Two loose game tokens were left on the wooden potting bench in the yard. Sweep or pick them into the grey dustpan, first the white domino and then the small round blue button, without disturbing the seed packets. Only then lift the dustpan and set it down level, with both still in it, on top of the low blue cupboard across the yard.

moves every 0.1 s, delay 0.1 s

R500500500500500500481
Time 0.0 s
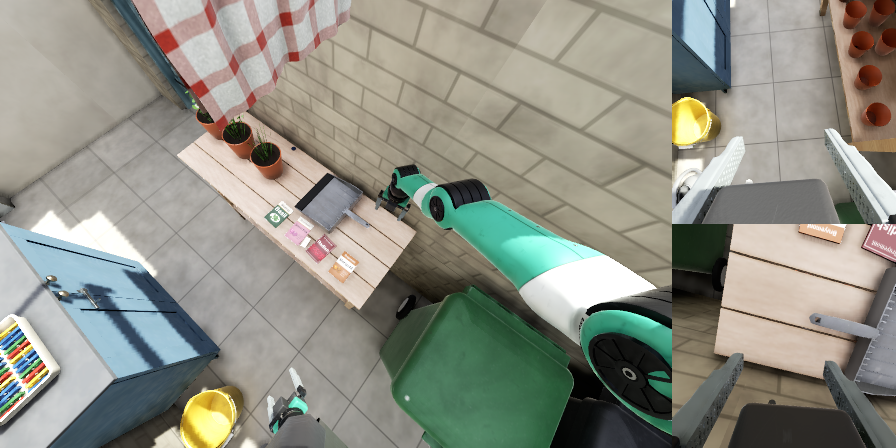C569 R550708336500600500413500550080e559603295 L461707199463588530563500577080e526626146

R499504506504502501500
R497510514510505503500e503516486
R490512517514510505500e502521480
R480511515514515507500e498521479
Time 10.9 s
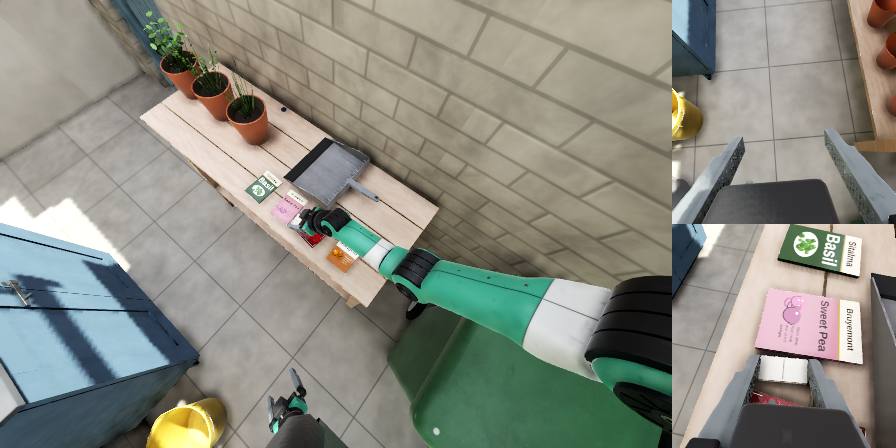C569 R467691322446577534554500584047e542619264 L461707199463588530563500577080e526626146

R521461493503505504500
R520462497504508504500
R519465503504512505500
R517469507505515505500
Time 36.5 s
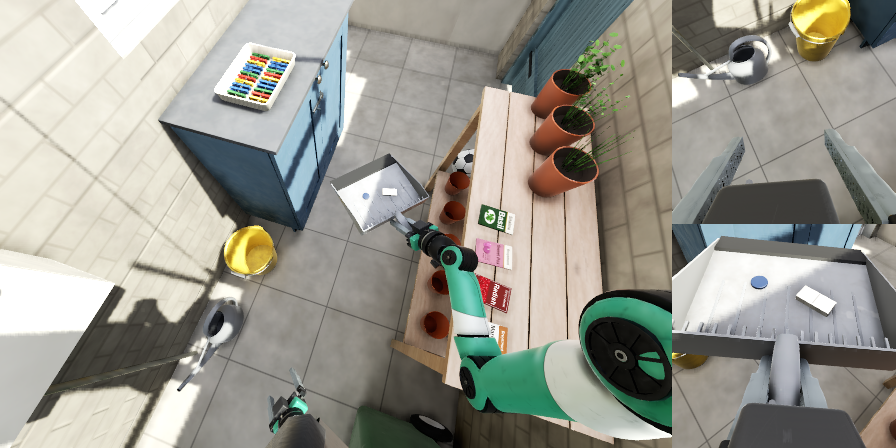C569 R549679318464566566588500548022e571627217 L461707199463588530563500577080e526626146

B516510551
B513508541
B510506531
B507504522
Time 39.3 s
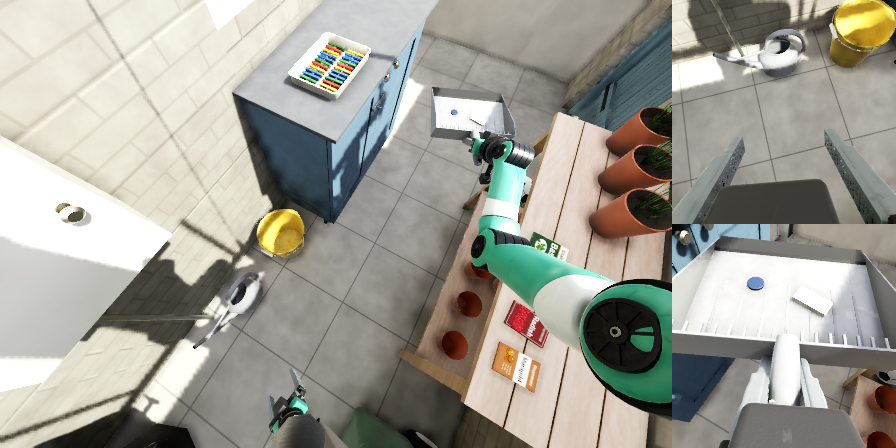C569 R612656380512566574599500484022e584619275 L461707199463588531563500577080e526626146

R572467517502516499500
R570469513502516499500
R552476508
R530486504501507499500
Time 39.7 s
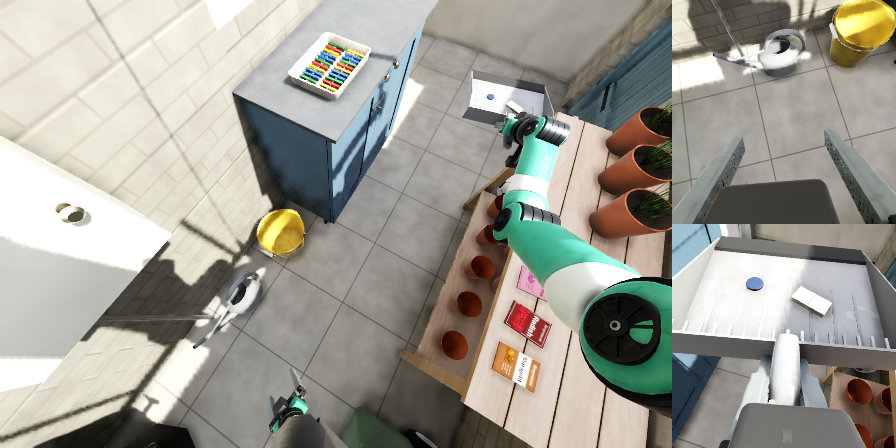C569 R634647385525566571594500467022e592609285 L461707199463588531563500577080e526626146

hold
hold
hold
hold
hold
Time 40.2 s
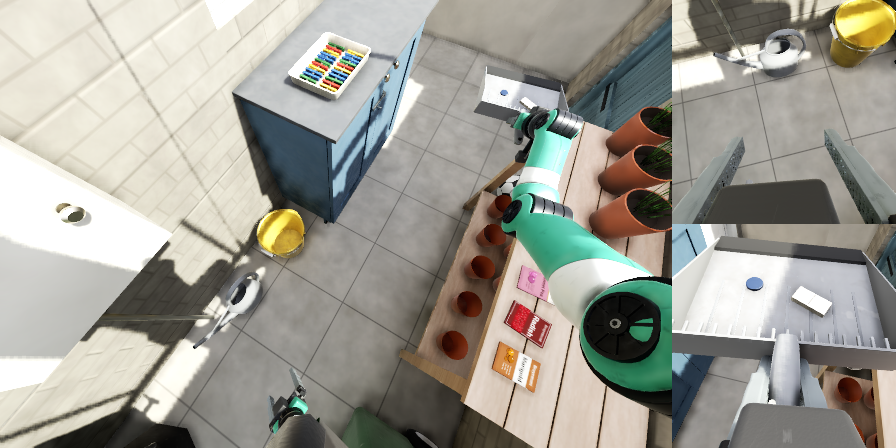C569 R639645386528566570593500463022e595606288 L461707199463588530563500577080e526626146

hold
R501499501
hold
hold
R500498501
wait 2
R500499501
B501499500
B505497501
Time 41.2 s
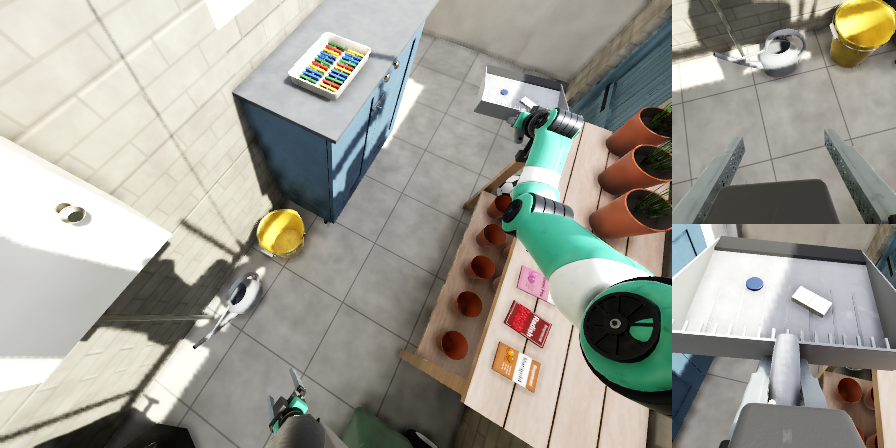C569 R639645386528566570593500463022e595606288 L461707199463588530563500577080e526626146

B512493502
B519490503
B526486505
B532482506
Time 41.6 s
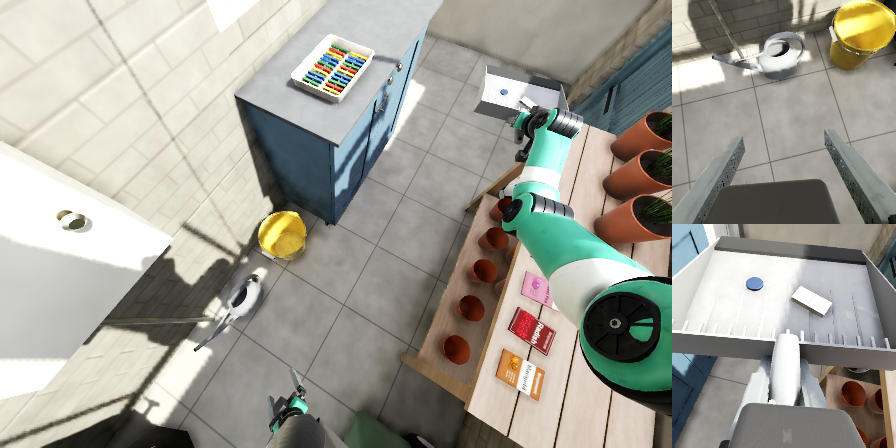C569 R639645386528566570593500463022e596606287 L461707199463588530563500577080e527626144

B538479507
B544476507
B549474509
B553471510
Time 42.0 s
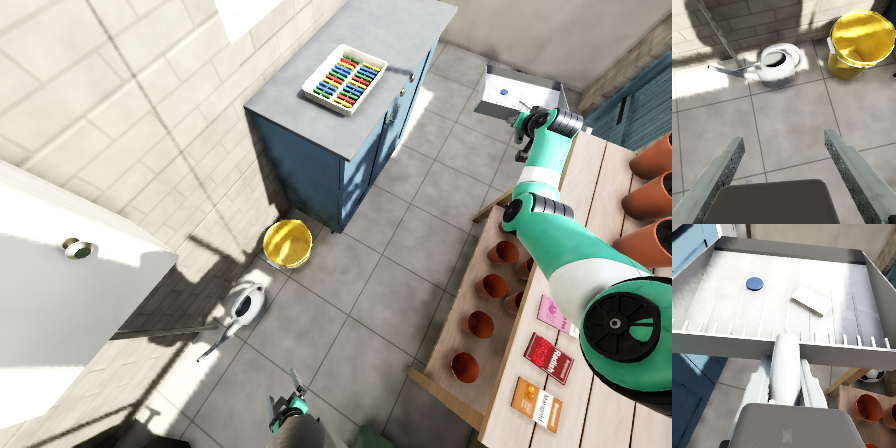C569 R639645386528566570593500463022e597606286 L461707199463588530563500577080e527626143

B557469510
B560467510
B563466511
B566465512
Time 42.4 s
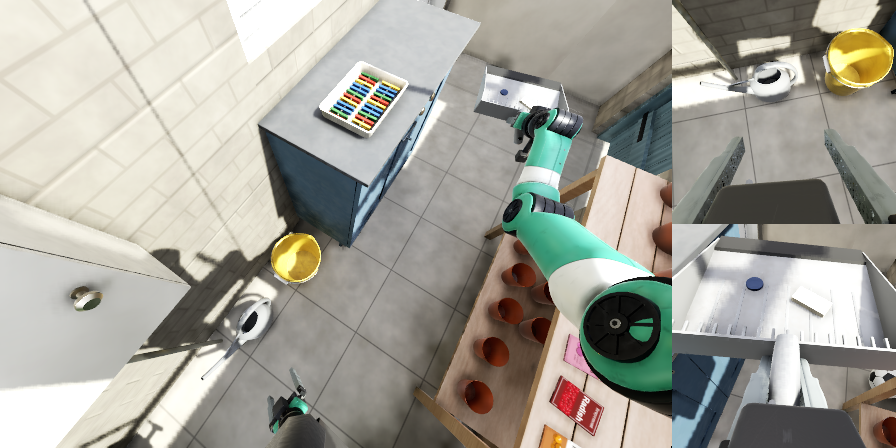C569 R639645386528566570593500463022e597606285 L461707199463588530563500577080e527626142

B568464513
B568463513
B568463512
B568463512
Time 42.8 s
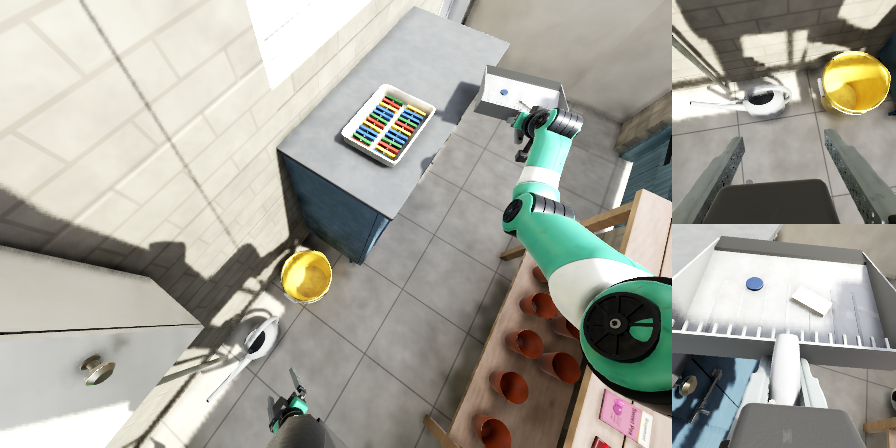C569 R639645386528566570593500463022e597606284 L461707199463588530563500577080e527626142

B567464512
B564465512
B561467511
B559468510
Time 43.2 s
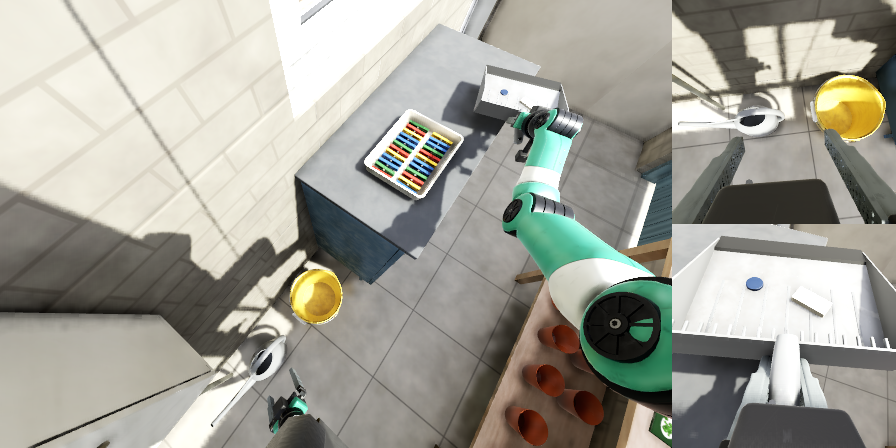C569 R639645386528566570593500463022e597606285 L461707199463588530563500577080e527626142

B555470510
B551472509
B546475508
B540478507
